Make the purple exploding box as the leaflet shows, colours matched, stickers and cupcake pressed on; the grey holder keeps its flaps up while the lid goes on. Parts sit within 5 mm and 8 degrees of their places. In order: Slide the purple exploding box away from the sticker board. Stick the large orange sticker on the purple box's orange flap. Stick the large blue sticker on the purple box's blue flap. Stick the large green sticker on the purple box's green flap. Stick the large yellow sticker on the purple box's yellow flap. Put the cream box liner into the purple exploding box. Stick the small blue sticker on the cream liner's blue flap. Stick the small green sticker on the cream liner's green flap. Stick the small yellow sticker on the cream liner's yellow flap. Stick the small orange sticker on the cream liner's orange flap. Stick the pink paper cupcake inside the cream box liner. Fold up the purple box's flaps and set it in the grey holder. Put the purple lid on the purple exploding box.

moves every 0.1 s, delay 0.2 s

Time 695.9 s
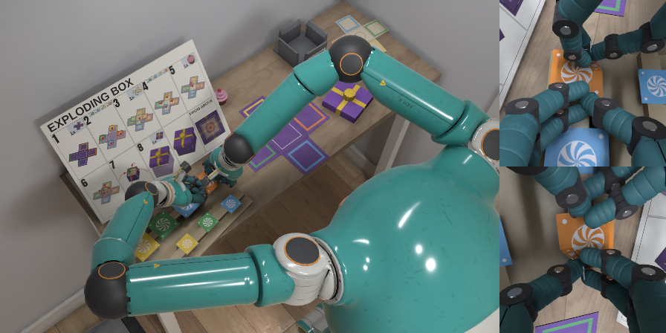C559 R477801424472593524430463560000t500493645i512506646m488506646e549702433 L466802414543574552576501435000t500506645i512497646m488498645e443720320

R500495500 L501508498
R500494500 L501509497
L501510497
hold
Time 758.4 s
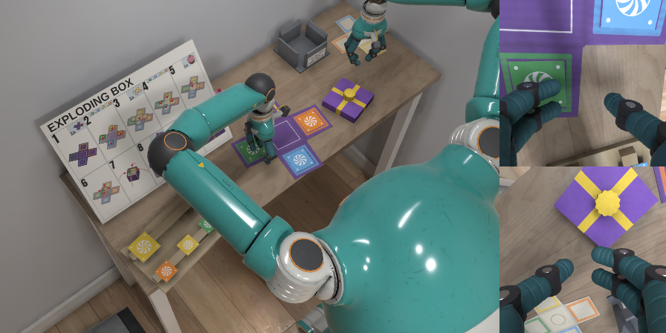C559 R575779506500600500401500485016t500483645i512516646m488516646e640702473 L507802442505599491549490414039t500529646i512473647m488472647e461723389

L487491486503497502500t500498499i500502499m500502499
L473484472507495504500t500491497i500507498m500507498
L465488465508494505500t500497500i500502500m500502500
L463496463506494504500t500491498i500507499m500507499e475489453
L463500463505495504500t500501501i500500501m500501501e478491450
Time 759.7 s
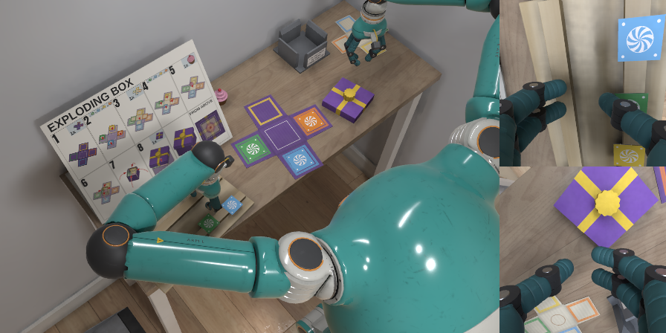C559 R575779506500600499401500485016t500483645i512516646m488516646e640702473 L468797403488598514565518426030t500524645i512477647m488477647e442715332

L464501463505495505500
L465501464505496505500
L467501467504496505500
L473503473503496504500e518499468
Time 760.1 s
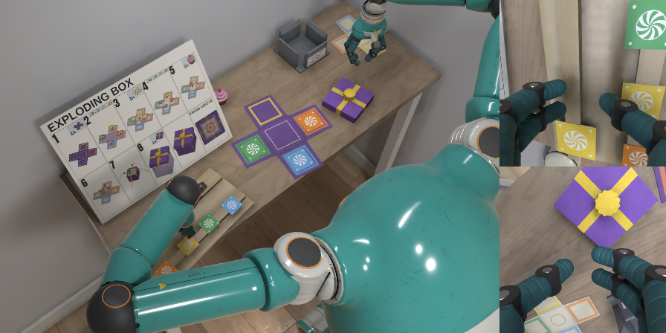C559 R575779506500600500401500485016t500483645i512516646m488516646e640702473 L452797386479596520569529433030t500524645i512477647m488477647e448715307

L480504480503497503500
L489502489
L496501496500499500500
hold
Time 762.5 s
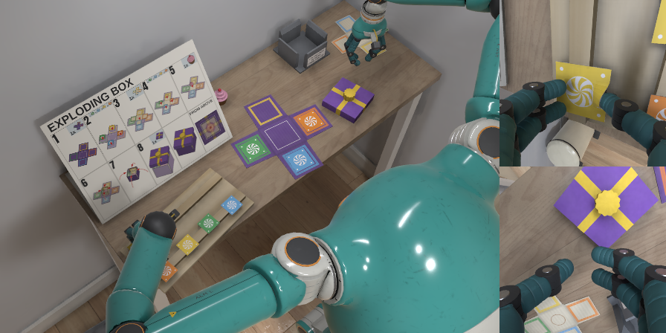C559 R575779506500600500401500485016t500483645i512516646m488516646e640702473 L437801375472593525570537439030t500524645i512477647m488477647e455714293

hold
L501501500t500495500i500505500m500505500
L501502500
L501502499t500495500i500505500m500505500
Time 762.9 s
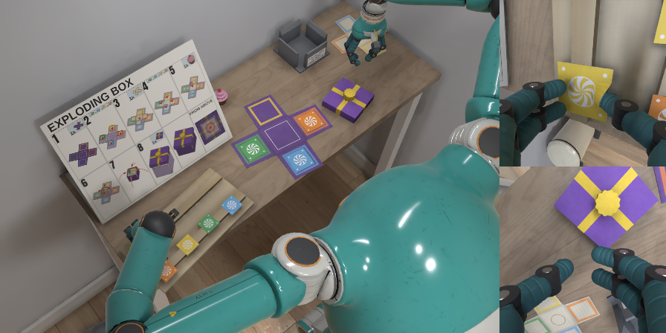C559 R575779506500600500401500485016t500483645i512516646m488516646e640702473 L437801375472593525569537439030t500524645i512477647m488477647e455714294

Lt500495500i500505500m500505500
L501501499t500495500i500505500m500505500
Lt500495500i500505500m500505500
L501502499t500495500i500505500m500505500
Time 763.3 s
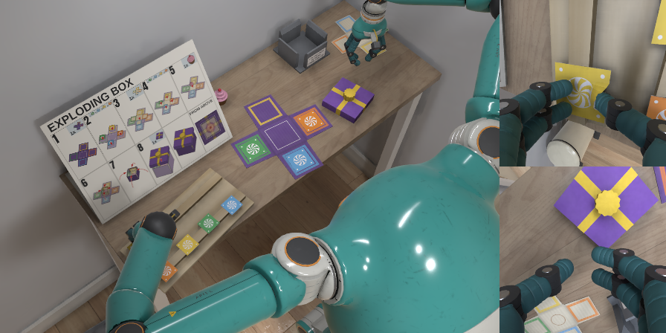C559 R575779506500600500401500485016t500483645i512516646m488516646e640702473 L437802375472593525569537438017t500518645i512483647m488483647e455714294

Lt500495500i500505500m500505500
L501501498t500495500i500505500m500505500
L502500498t500495500i500505500m500505500
L502500498t500495500i500506500m500506500
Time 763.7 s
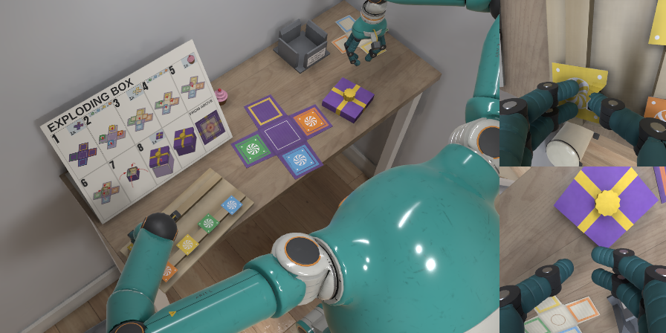C559 R575779506500600500401500485016t500483645i512516646m488516646e640702473 L438803374472593525569537438006t500512646i512489647m488489647e455714294

L501499499t500499500i500501500m500501500
L501498499t500496498i500503498m500504498
Lt500492496i500505497m500506497
L500497500t500490495i500507496m500508496
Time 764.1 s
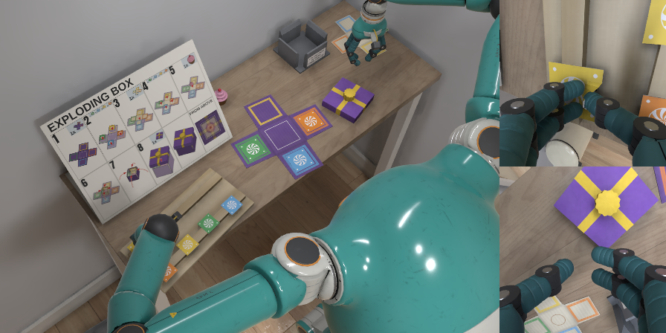C559 R575779506500600500401500485016t500483645i512516646m488516646e640702473 L438802374472593525569537438000t500509646i512493647m488493647e455714293

L500496500m500507497
L500496500i500506498
L500497500
L500498500t500495498i500504499m500504498
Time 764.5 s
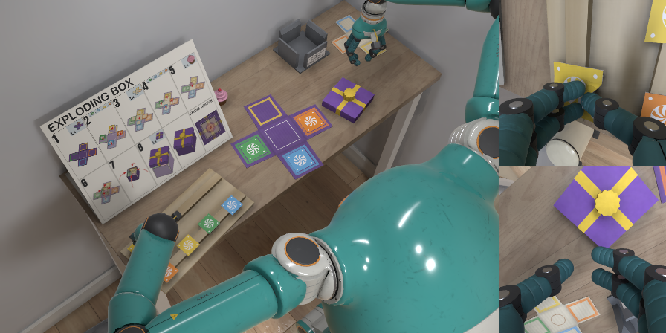C559 R575779506500600500401500485016t500483645i512516646m488516646e640702473 L438801373472593525569537439000t500507645i512494646m488494646e456714292

L500498500
L500497500
L500497500i500505498
hold
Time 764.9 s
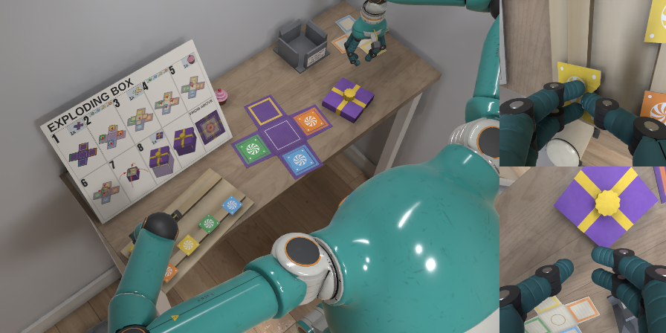C559 R575779506500600500401500485016t500483645i512516646m488516646e640702473 L438800374472593525569537438000t500507645i512494646m488494646e456713292

hold
hold
L500497500
L500495500
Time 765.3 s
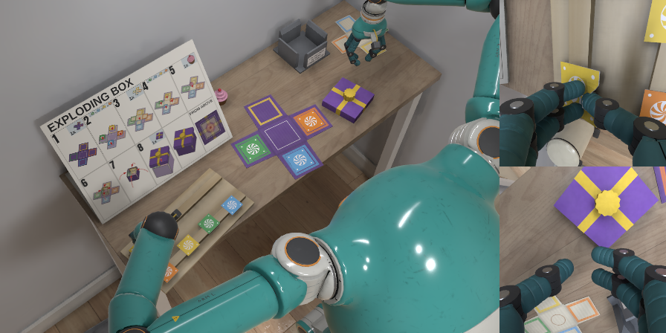C559 R575779506500600500401500485016t500483645i512516646m488516646e640702473 L438799374472593525569537438000t500507645i512494646m488494646e457713291

L500492500
L501489500
L501487500
L500484500
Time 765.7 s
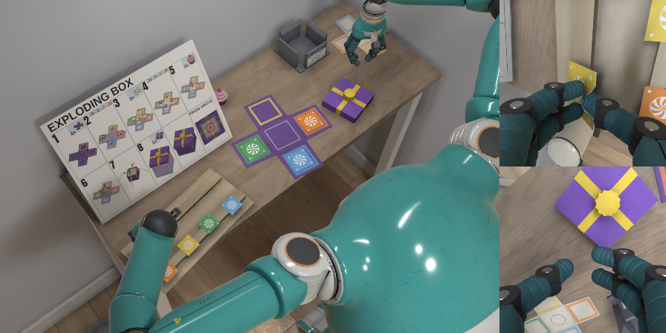C559 R575779506500600500401500485016t500483645i512516646m488516646e640702473 L438797374472593525569537439000t500507645i512494646m488494646e457713291

L500482500e504503493
L502483502
L511491516500502500500
L521499531500505501500
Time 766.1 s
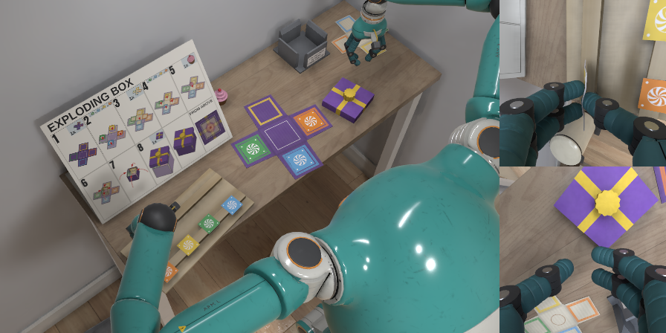C559 R575779506500600500401500485016t500483645i512516646m488516646e640702473 L439789374472593525569538439000t500507645i512494646m488494646e459713288

L528502539500505501500
L531502539501504501500
L532502538501503501500
L532502537501503500500
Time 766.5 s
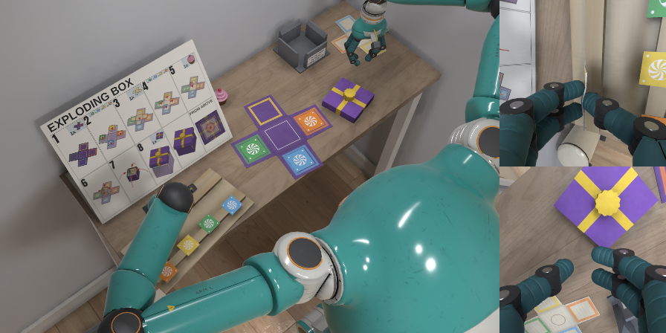C559 R575779506500600500401500485016t500483645i512516646m488516646e639702473 L448788387473592527565538435000t500507645i512494646m488494646e452713299

L531502538501504500500e487501555
L531502539501504500500e491499557
L532502539501503501500
L532502538501503501500
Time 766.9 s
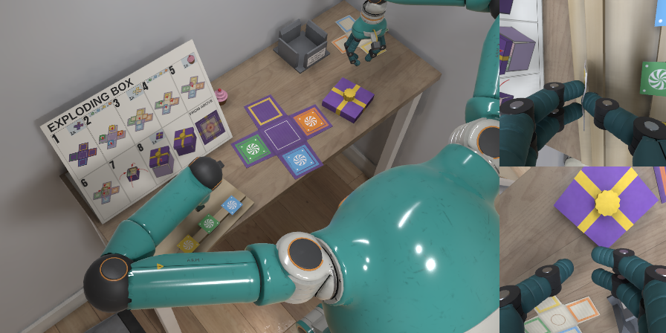C559 R575779506500600500401500485016t500483645i512516646m488516646e639702473 L462790404474592529562539432000t500507645i512494646m488494646e444714321

L531501538501504500500
L529501540501503500500
L526501542500503500500e513501553
L525500543500504500500
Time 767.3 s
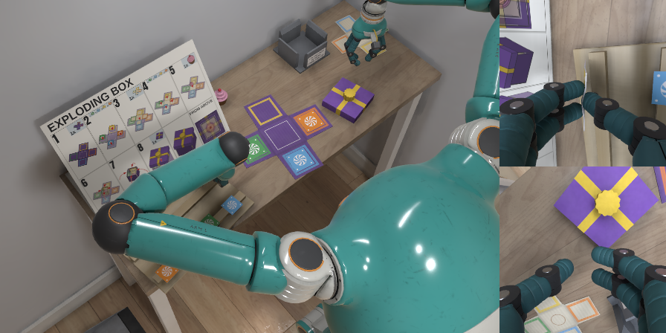C559 R575779506500600500401500485016t500483645i512516646m488516646e639702473 L476790422475592531558540429000t500507645i512494646m488494646e443715347

L523499544501503500500
L522499544501503500500
L522500544501503501500
L522500545501503501500
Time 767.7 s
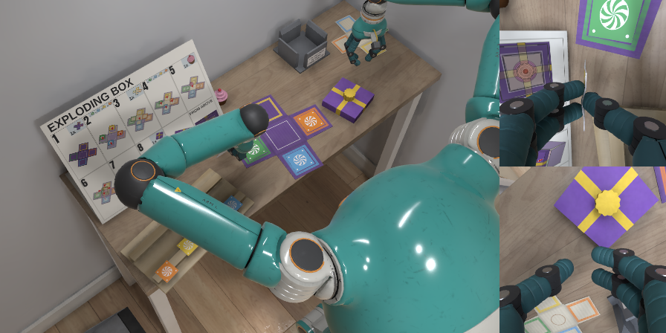C559 R575779506500600500401500485016t500483645i512516646m488516646e640702473 L487791441476592532555540427000t500507645i512494646m488494646e449716369

L522500545501504500500e525503535
L522500544501504500500t500493497i500506497m500505498
L522499544501503500500t500492496i500507497
L522499543501503500500m500506498
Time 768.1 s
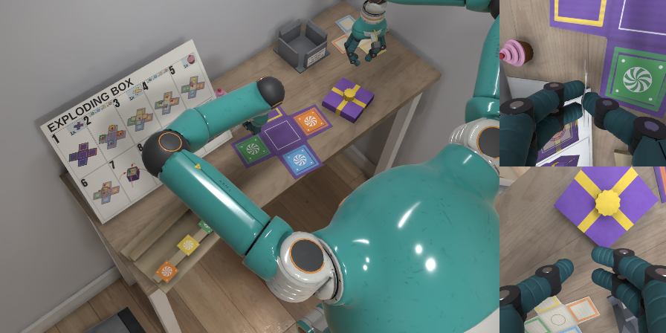C559 R575779506500600500401500485016t500483645i512516646m488516646e640702473 L496791461477591534550541424000t500507645i512494646m488494646e459719386

L519506536501503500500
L516511530501503500500i500507497
L513515523
L511515517501502500500t500493497i500506497m500505498
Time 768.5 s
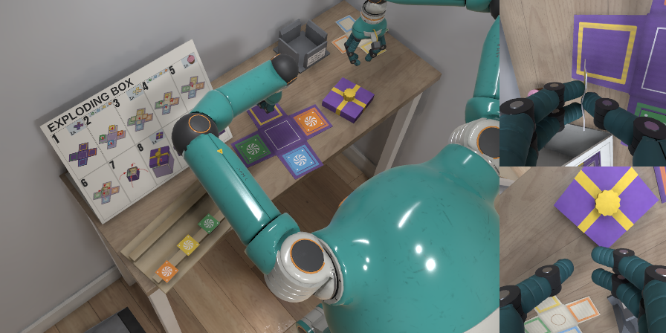C559 R575779506500600500401500485016t500483645i512516646m488516646e640702473 L505792479478591535547541422000t500507645i512494646m488494646e472722399

L506510509t500494498i500505498m500504499
hold
hold
Lm500504498
